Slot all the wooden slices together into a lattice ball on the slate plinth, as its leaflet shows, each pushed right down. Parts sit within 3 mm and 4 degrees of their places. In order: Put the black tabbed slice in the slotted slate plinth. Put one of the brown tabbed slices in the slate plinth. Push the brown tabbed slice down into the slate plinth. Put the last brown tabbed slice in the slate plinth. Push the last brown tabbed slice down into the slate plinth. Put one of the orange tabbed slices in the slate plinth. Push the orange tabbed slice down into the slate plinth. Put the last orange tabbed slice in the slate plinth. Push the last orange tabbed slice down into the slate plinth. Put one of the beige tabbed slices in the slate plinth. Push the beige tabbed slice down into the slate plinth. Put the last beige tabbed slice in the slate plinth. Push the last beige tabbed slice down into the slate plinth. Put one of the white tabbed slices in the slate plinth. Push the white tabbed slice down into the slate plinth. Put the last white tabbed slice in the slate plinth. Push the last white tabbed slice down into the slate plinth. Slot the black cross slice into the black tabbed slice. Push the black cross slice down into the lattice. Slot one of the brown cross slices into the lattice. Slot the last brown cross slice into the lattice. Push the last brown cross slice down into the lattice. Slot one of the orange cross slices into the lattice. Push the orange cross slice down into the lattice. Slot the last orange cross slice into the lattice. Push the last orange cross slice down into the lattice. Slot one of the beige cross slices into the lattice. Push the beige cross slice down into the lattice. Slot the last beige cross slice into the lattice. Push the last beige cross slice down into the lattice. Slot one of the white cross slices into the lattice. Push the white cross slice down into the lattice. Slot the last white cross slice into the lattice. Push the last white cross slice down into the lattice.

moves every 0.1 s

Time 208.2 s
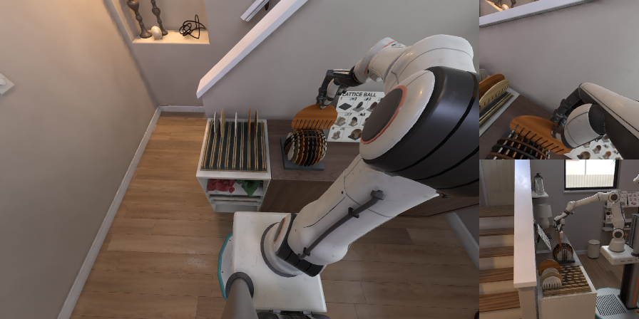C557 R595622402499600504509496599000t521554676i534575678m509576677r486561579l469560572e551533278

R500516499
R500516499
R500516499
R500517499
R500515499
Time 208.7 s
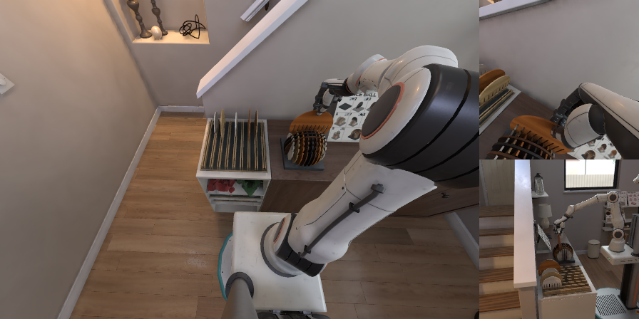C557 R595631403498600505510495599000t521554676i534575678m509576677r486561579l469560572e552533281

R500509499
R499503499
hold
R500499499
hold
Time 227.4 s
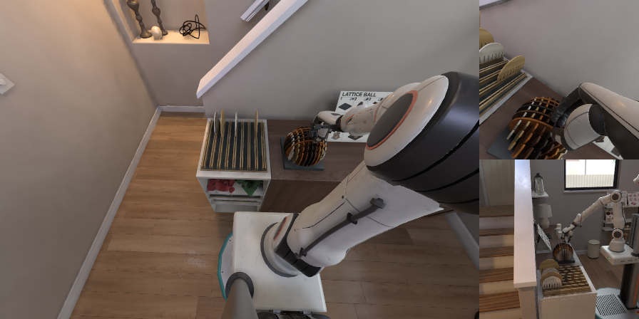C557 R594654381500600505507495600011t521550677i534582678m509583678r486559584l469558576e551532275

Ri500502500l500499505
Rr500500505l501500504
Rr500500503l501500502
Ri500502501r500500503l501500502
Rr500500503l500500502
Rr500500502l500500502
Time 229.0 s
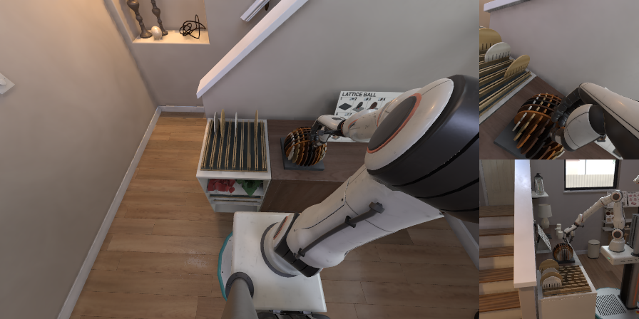C557 R594656376500600505503495600012t521549677i533583678m509583678r486557594l470555584e550532273

hold
R497484500500499499500
R491468503499497499500
R476472512499492500500
R461489521500486500500
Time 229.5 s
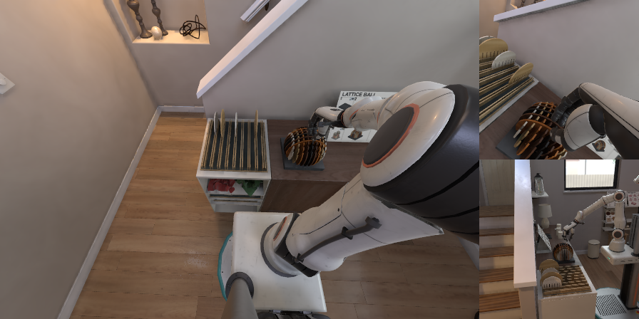C557 R587646379500600504495496600013t521549677i534584678m509583678r486557594l470555584e547531269

R453499527500484500500
R452501527500483501500
R453503526500483501500
R453503526501484501500
R452502526501484502500
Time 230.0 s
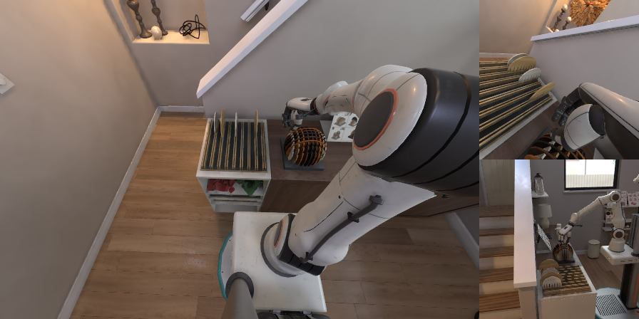C557 R561648394500600503464497593013t521549677i534584678m509583678r486557594l470555584e548532278

R452502525501483502500
R453502525501483501500
R453502526501484501500
R452502526501484502500
R452503525501483502500
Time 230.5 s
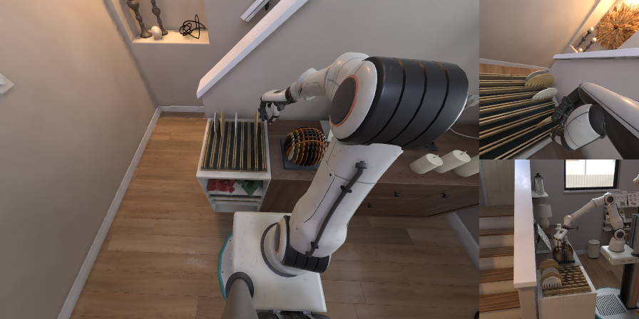C557 R535649408498600502436497577013t521549677i534584678m509583678r486557594l470555584e548536293

R452503526501483502500
R453502526501484502500
R453502525501484501500
R452502525502483501500
R453503525501484502500
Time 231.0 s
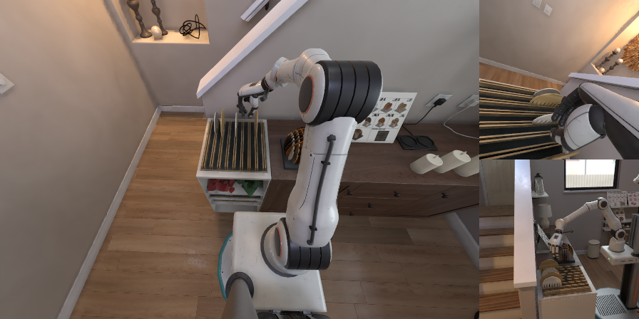C557 R512651420498600501417497556013t521549677i534584678m509583678r486557594l470555584e543546311

R453503525501484502500
R453503525501483502500
R455503524501484501500
R460505522501484501500
R465506519501483502500
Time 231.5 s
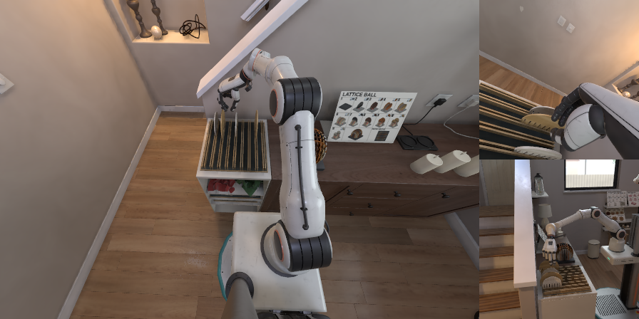C557 R485654435497600500403497524013t521549677i534584678m509583678r486557594l470555584e535564331

R472507515501484502500
R477509512501486501500
R482508509501488501500
R490505504
R498501501500498501500
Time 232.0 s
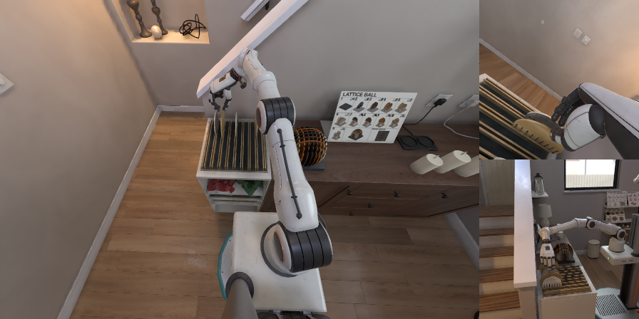C557 R475658440496600500400496503013t521549677i534584678m509583678r486557594l470555584e529586343

hold
hold
R502505498
R504511497
R503514498
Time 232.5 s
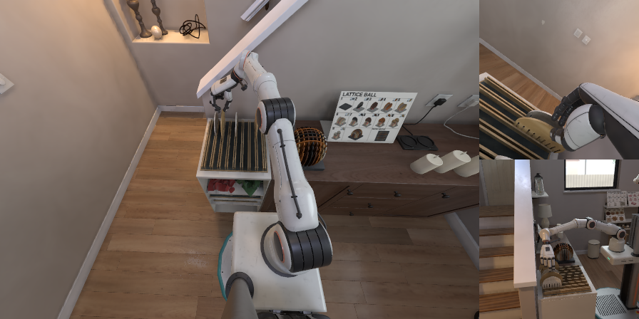C557 R476661440496600500400496503013t521549677i534584678m509583678r486557594l470555584e529586343

R502514499
R501515498
R501513498
R501507499
hold
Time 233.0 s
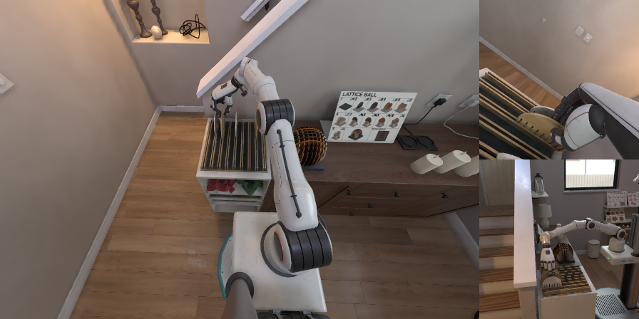C557 R476667440496600499400496503013t521549677i534584678m509583678r486557594l470555584e529588344

hold
hold
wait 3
R502498498
hold
hold
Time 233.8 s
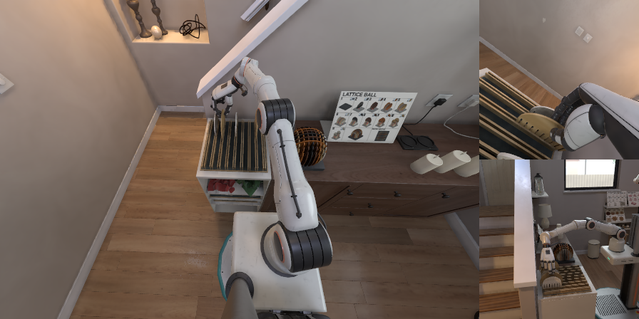C557 R476667440496600500400496503013t521549677i534584678m509583678r486557594l470555584e529587344

hold
Rt500503500i500497500m500498500
Rt500505500i500494500m500496500
Rt500505500m500496500
Rt500505500i500494500m500495500
Rt500504500m500495500
